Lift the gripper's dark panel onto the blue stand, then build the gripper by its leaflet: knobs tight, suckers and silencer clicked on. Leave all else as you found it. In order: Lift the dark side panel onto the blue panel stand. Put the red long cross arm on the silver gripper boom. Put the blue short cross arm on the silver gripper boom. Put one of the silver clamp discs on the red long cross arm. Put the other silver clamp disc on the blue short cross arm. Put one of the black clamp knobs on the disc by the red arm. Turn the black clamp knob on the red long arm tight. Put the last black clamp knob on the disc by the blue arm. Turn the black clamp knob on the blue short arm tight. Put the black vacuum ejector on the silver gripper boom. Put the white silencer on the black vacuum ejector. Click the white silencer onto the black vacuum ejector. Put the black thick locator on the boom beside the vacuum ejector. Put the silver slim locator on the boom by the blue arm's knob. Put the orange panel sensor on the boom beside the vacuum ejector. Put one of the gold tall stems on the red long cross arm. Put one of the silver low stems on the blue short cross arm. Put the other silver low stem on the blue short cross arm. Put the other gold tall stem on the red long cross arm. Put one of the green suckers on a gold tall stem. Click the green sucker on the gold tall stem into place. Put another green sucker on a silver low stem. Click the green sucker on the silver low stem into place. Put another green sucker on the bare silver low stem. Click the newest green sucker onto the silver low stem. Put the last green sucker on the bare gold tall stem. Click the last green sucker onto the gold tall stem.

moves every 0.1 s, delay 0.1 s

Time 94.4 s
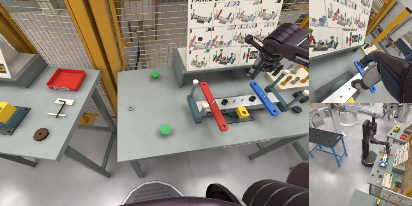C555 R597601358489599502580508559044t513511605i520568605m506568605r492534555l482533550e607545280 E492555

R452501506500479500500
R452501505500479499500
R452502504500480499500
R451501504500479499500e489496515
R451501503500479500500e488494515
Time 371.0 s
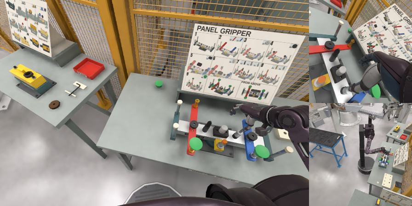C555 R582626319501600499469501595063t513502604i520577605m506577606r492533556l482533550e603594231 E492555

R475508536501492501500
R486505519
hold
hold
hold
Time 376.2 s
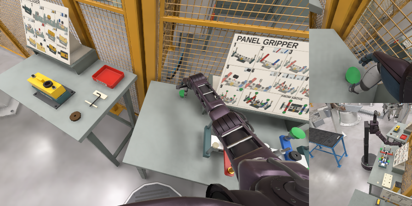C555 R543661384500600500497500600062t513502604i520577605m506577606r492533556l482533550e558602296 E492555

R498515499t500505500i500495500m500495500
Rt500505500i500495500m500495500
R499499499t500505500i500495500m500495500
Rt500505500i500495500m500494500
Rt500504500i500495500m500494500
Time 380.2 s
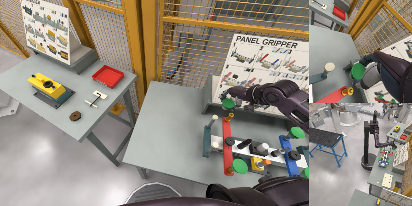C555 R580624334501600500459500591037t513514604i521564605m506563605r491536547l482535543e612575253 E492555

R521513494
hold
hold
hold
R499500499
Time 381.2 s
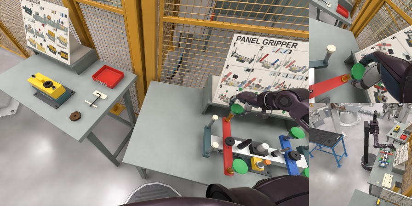C555 R588629331501600499455501590037t513514604i521564605m506563605r491536547l482535543e612576247 E492555

R499505500
R499503500
hold
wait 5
R498500501
hold
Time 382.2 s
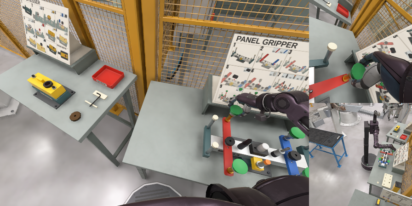C555 R588631331500600500455500590037t513514604i521564605m506563605r491536547l482535543e612577247 E492555

hold
hold
hold
R499501500500500501500
R499503500
R499505501
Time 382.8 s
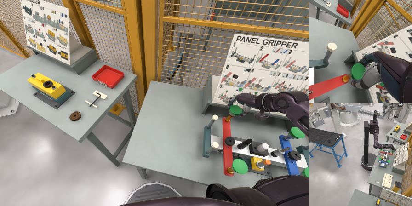C555 R587631332500600500455500590037t513514604i521564605m506563605r491536547l482535543e612577248 E492555

hold
hold
hold
R498503499
R499505499
R499504500
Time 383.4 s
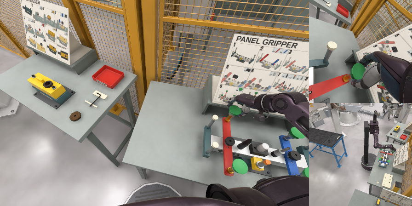C555 R587633332499600500455500590037t513514604i521564605m506563605r491536547l482535543e611578248 E492555

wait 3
Rt500506500i499497500m500497500
R499500500t500501500i500500501m500500501
Rt500498500i500502500m500502500
R499499500t500496500i500504500m500504500
R498496501t500492500i500509499m500510499r500500501l500500501
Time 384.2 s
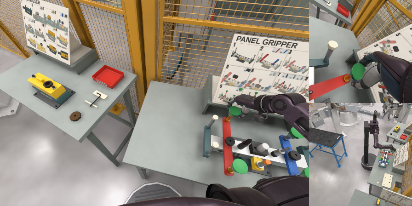C555 R587633332499600500455500590039t513512604i520564606m506564606r491536547l482535543e611579248 E492555

R497492501i500507500m500508500r500499505l500498504
R498486500t500497500r500499504l500499503
R500482496l501498503
R505485486r500498503l501499503
R509492478l501500503
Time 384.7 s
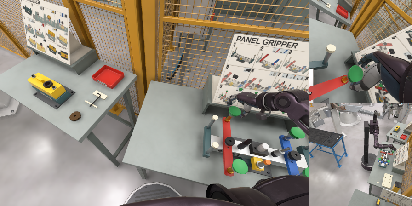C555 R587629332500600500455500590054t513506604i520572605m506573606r491535551l482533546e612577247 E492555

R509499479r500499503
R506504487l500500501
R501508496l500500501
R500510500r500501501l500500501
R499511501
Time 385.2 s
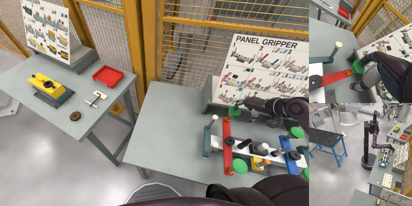C555 R591628325499600500455500590054t513506604i520572605m506573606r491533554l482533549e611579239 E492555

R499513499m499501500
R500513499i499500500
Ri499500500
R500507500
R500501500
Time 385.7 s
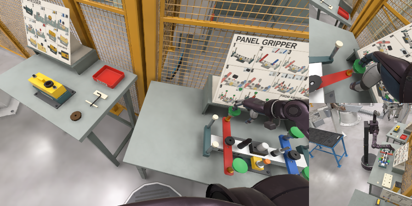C555 R591630326499600503455497589054t513506604i520573605m505572604r491534555l482533550e611581240 E492555

R499496501m500501502
R497491504
R491492514
R487497523m500499499
R489507521
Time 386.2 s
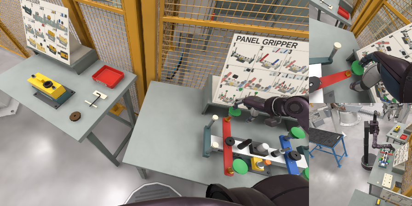C555 R589627327499600500455499589055t513506604i519573605m505573606r491534555l482533550e611579241 E492555

R494513513e501496515
R497514504
R498511500
hold
hold
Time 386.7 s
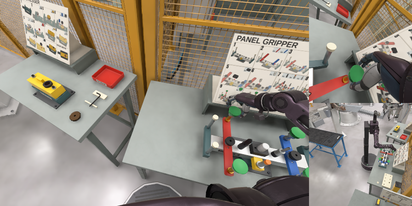C555 R587632332499600500455500590054t513506604i519573605m505572605r491534555l482533550e612576249 E492555

R499500500
hold
R499500500
Rt500505500i500495500m500495500
hold
Rt500505500i501495500m500495500
Rt500504500i501495500m500495500
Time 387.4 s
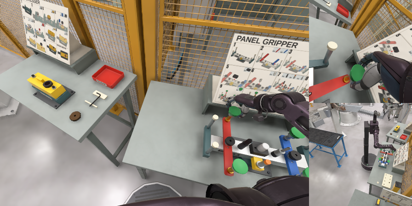C555 R587633332499600500456500590047t513509605i519569605m505569605r491534555l482533550e612577248 E492555

R499500500t500504500i500495500m500495500
Rt500504500i500495500m500495500
Rt500499500i500495500m500495500
Rt500504500i500499500m500499500
Rt501510499i499498499m500498499r500500498l500500498
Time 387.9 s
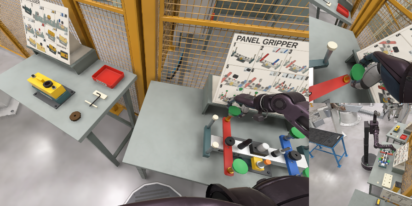C555 R587633332499600500455500590040t513511605i520563605m505563605r491534555l482533550e612577248 E492555

Rt501515498i499497499m500497499l501500498
Ri499495499r500500497
Rt501513498i500493499m500494498l501501498
Rm500493498r500500498
Rt500512498i499492499r500500498l500500498
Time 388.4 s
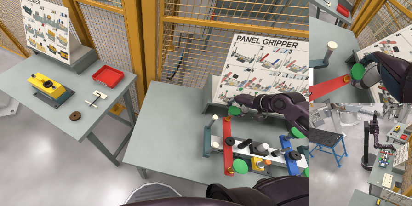C555 R587633332499600500455500590038t513513604i520564605m505563605r492534552l482534547e612577248 E492555

Ri499493499m500494499r500500498l500500498
R499498500
Rr500500498l500500498
R499497500
R498497500
R498496500t501513498r500501499l500501499
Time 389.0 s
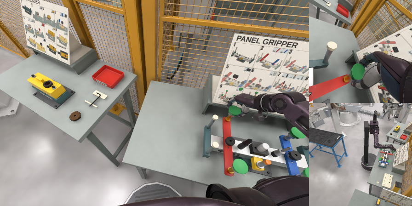C555 R587632332499600500455500590038t512513604i520563605m505563605r492534549l482534544e612577248 E492555

hold
R499497499
hold
Rr500501499
R499499500
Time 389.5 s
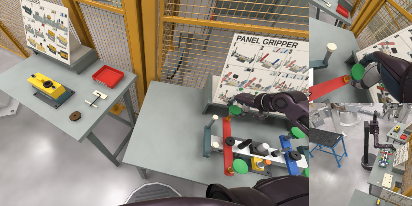C555 R587631332499600500455500590037t512513604i520563605m505563605r492535547l482535543e612576248 E492555

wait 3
R499504500
R499508500
R498507500
hold
hold
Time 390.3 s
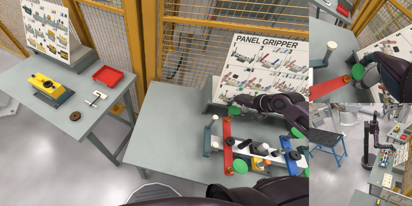C555 R587633333499600500456500590037t512513604i520563605m505563605r492535547l482535543e612577249 E492555

hold
Rt501509499i499495500m500496499r500501500
Rt500503500i500498500m500498500
Rt500499500i500501500m500501500r500499500
Rt500497500i500504500m500504500r500499500
Rt500496500i500506500m500506500
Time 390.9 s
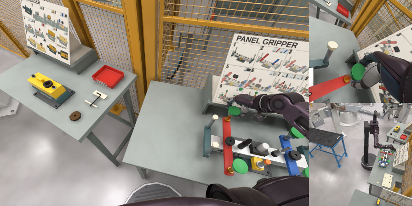C555 R587633332499600500456500590039t512511604i520564605m505563605r492535547l482535543e612577249 E492555

R499499500t500485500i500516500m500517500r500500503l500500501
Ri500515500m500515500r500499503l500499504
Rt500491500m500511500r500499506
Rl500499502
Rl500500501
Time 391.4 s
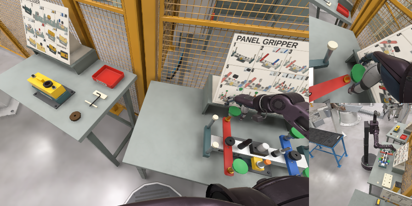C555 R587633332499600500455500590071t512497605i520581605m505581605r492534552l482534547e612577249 E492555

Rr500500502l500500501
hold
R499496499l501499503
R501479498
R503461495
R511455484
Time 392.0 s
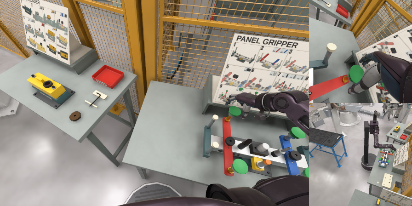C555 R587629332500600500455500590072t512497605i520581605m505581605r492534555l482533550e612576248 E492555

R519460473
R526467465
R528470463
R529476462e494505467
R527483464e496497470
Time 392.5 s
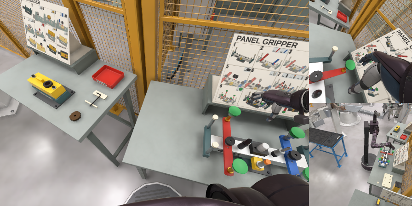C555 R597612320499600501456499590072t512497605i520581605m505582605r492534555l482533550e611578235 E492555

R518491476
R507496489
hold
R499500501
hold
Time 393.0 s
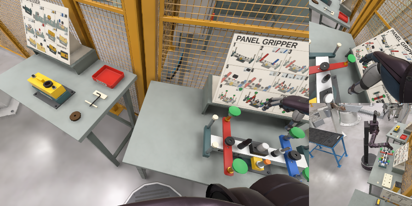C555 R604607310499600500455499590072t512497605i520581605m505582605r492534555l482533550e610578226 E492555

hold
hold
E492500
E468500
E436500
E405500
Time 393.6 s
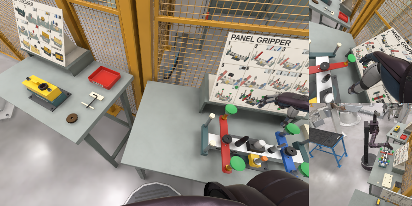C555 R602607313499600500453500588072t512497605i520581605m505582605r492534555l482533550e610578230 E490555

E390500
E395500
E422500
hold
hold
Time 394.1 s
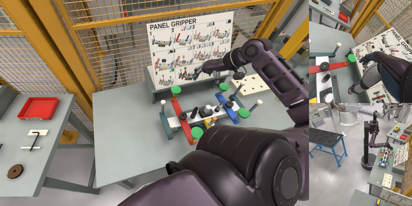C555 R548607353499600500415500553072t512497605i520581605m505582605r492534555l482533550e597578284 E461555

hold
hold
hold
hold
hold
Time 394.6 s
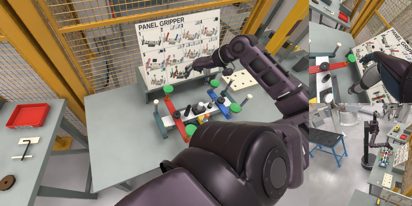C555 R543607354500600500413500550072t512497605i520581605m505582605r492534555l482533550e594578288 E458555

hold
hold
hold
hold
